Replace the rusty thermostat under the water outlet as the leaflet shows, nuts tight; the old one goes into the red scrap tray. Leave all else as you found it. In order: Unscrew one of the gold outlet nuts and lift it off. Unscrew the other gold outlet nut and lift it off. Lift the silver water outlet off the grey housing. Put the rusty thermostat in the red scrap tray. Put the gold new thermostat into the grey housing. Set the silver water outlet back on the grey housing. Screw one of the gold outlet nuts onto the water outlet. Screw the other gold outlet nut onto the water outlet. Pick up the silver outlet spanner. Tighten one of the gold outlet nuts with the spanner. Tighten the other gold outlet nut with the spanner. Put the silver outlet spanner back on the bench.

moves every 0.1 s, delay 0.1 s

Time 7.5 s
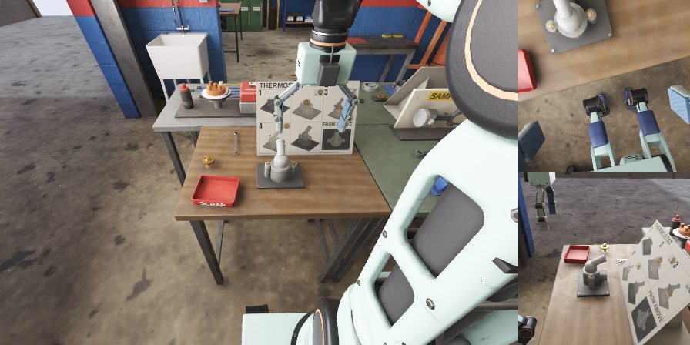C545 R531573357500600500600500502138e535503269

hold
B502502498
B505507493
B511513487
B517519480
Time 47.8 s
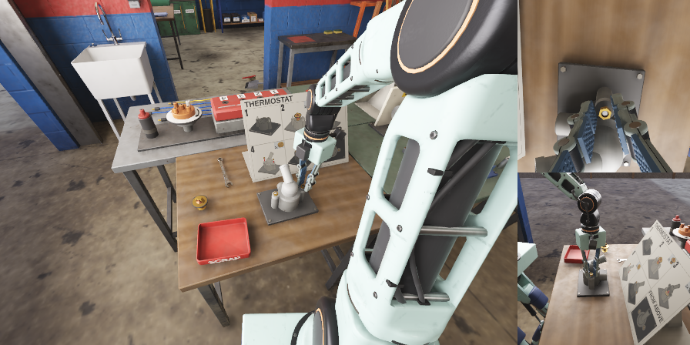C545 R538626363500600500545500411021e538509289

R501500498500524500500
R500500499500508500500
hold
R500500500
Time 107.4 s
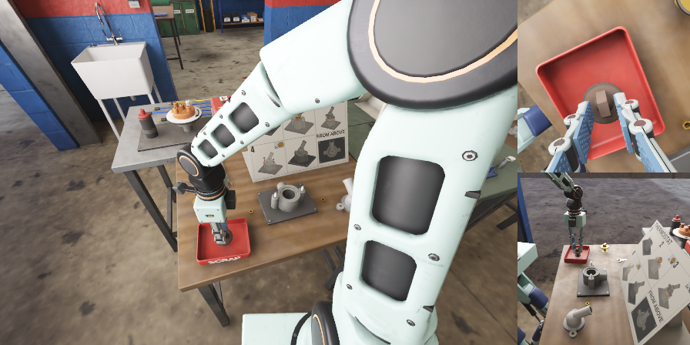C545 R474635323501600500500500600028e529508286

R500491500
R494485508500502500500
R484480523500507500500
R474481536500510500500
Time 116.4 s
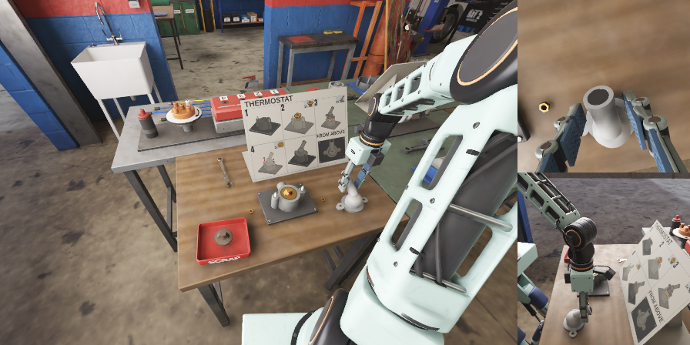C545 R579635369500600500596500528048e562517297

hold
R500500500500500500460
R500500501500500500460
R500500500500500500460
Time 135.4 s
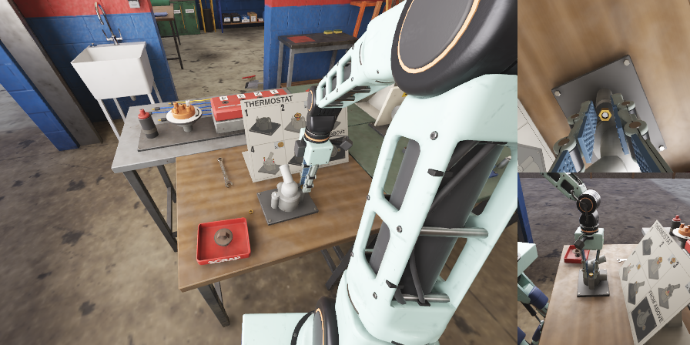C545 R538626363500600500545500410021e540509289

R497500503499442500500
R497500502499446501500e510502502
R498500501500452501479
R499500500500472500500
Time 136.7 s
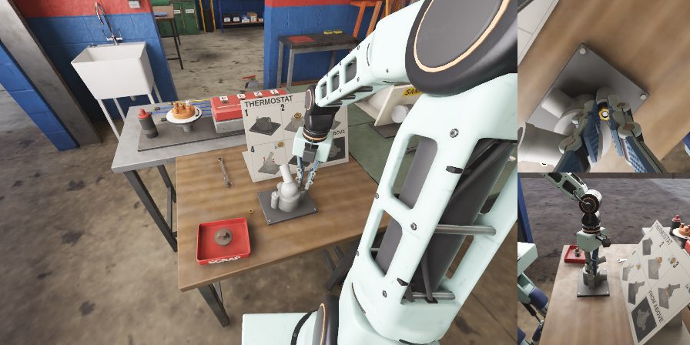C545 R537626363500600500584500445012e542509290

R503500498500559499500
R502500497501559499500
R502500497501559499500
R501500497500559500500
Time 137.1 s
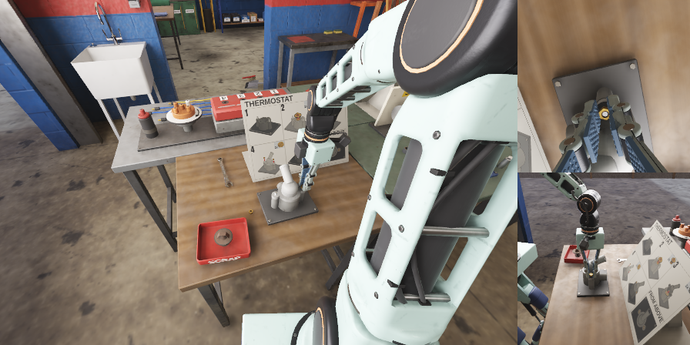C545 R538626362500600500498500400012e538508288

R500500496500557500500
R500500497500553500500
R500500497500547500510
R500500498500528499509
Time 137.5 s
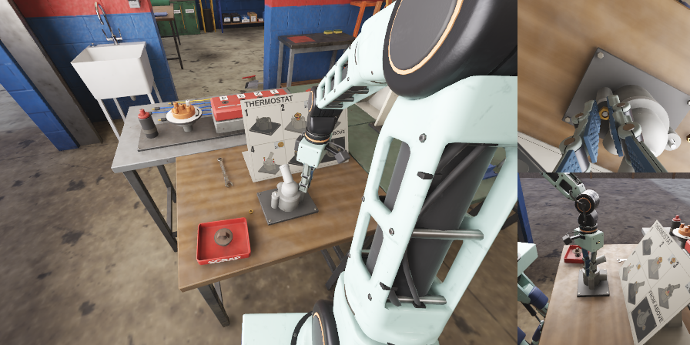C545 R538626361500600500435500424013e536508287

R500500499500510499500
hold
R500500500500495500500
R501500501500475500500e507500502
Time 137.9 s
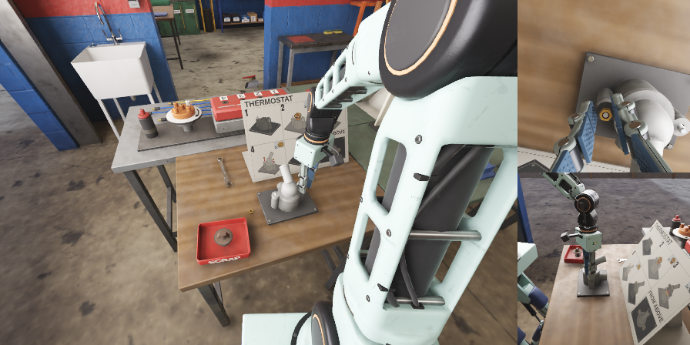C545 R538626361501600500434501425021e535508287

R501500502499453500500
R501500503499443501500
R500500504500442501500
R500500504500441500500
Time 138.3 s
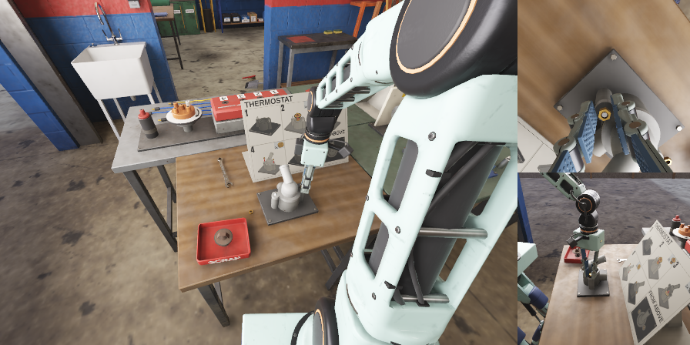C545 R538627362500600500502500400021e539508288

R499501503500441500500
R498501503500441500500
R498500503500442500500
R498499502500446500500
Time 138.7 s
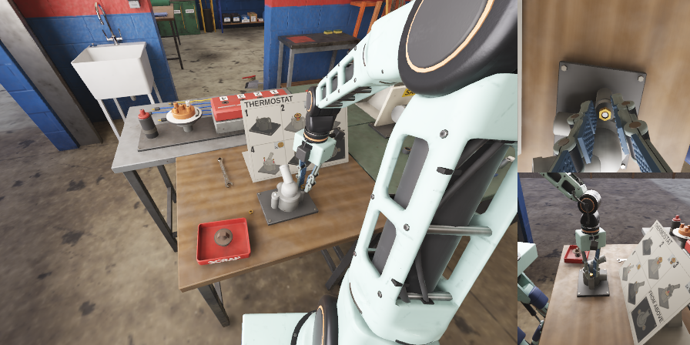C545 R537627363500600500585500447021e541509289

R498500501499454500479
R498500500499472500500
R499500500500490500500
R500500500
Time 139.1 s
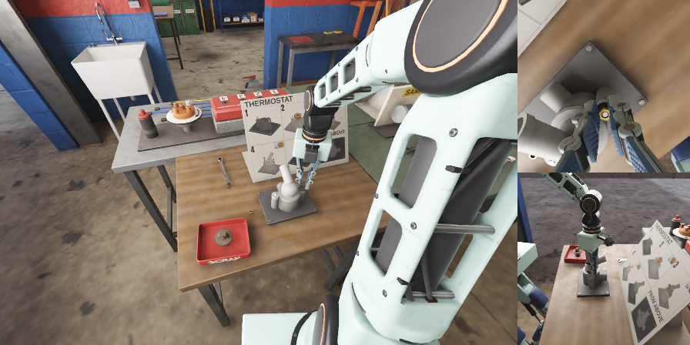C545 R537627363500600500598500479013e543509290

R501500500500505500500
R502500499500525500500
R503500499500547500500
R503500498500557500500
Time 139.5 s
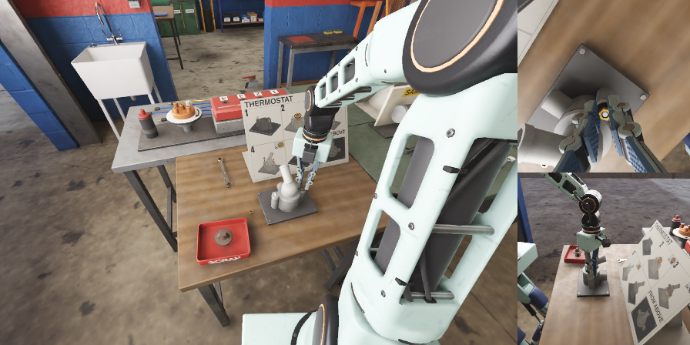C545 R537627363500600500584500445012e541509290

R503500497500559499500
R502500497500559499500e496499497
R501500497500559499500
R501500496500558500500
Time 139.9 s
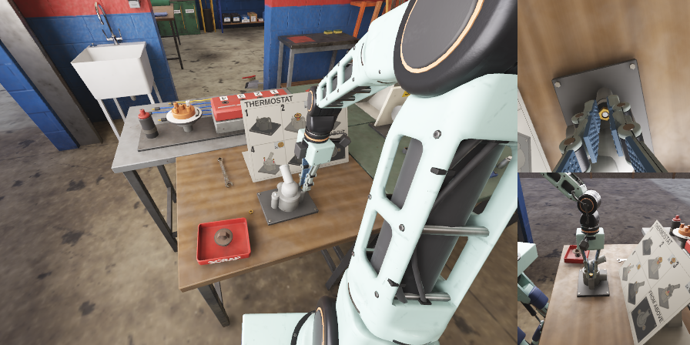C545 R538627362500600500509500400012e539509289

R500500496501557500500
R499500497500555499500
R499500497500548499510
R500500498500528500509
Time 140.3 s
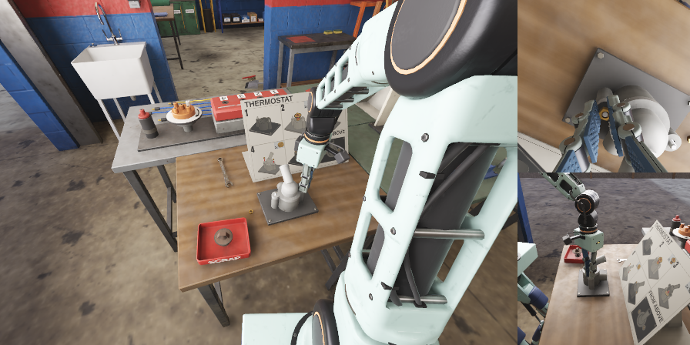C545 R538627361500600500434500424012e536508287

R500500499500509500500
hold
hold
hold
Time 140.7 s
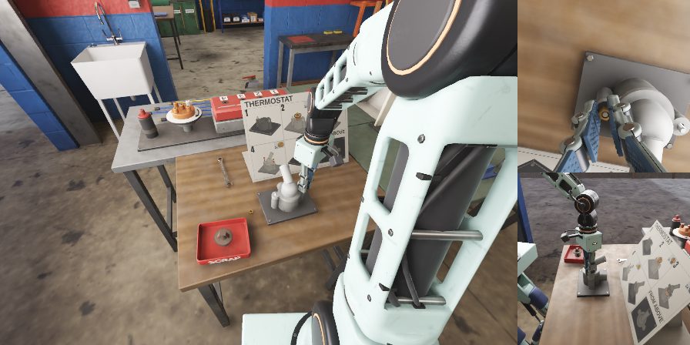C545 R538627361500600500429500430021e536508287

hold
hold
R500500500500496500500
R501500501500475500500
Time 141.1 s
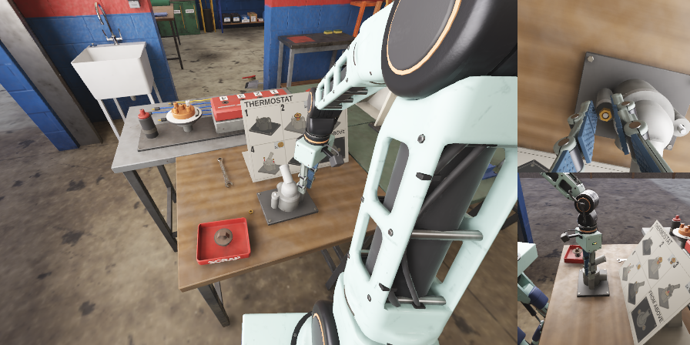C545 R538627361500600500430500428021e536508287

R501500503499453500500
R501500504499443500500
R501500504500441500500
R500500503500441500500
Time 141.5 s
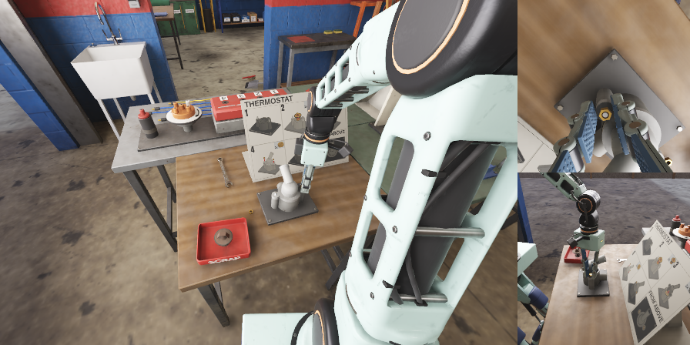C545 R538627362500600500502500400021e538508288

R499500503500442500500
R498500503499441501500e510502502
R498500503499441500500
R498500502500446500500
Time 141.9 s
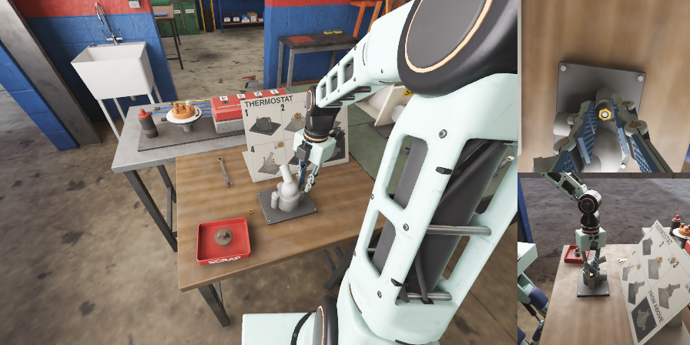C545 R537627363501600500585500447021e541509290

R497500501500453500479
R498500500500472500500
R499500501500490500500
R500500500
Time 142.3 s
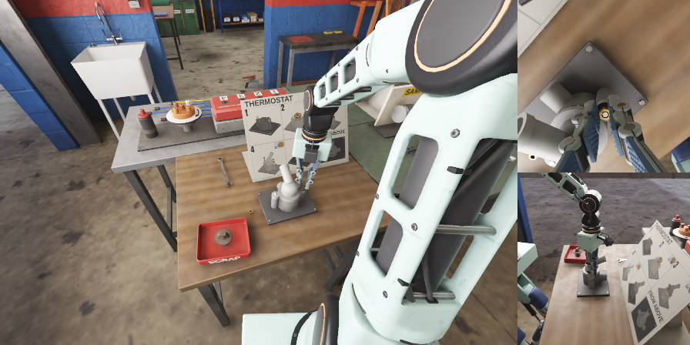C545 R537627364501600500598499479013e543509290

R501500500500504501500
R502500499500525501500
R503500499500548500500
R503500498500558499500
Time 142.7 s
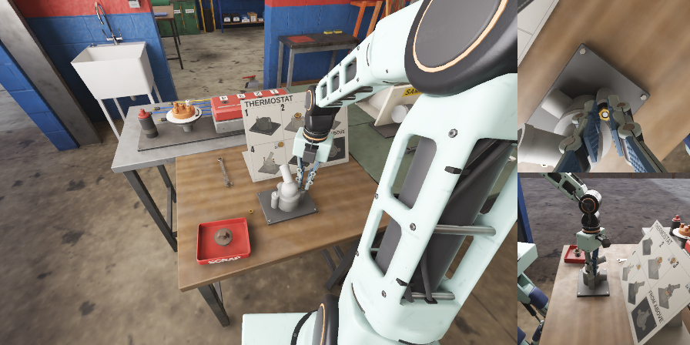C545 R537627363500600500576500436012e542509289

R503500497500559499500
R502500497500558500500
R501500497500558500500
R501500496500558499500
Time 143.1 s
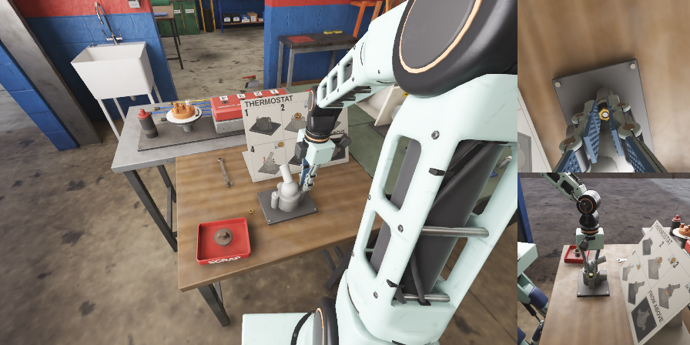C545 R538627362500600500510500400012e538508289

R500500496500558499500e497498498
R499500497500554500500
R499500497500546500510
R500500498500528500509
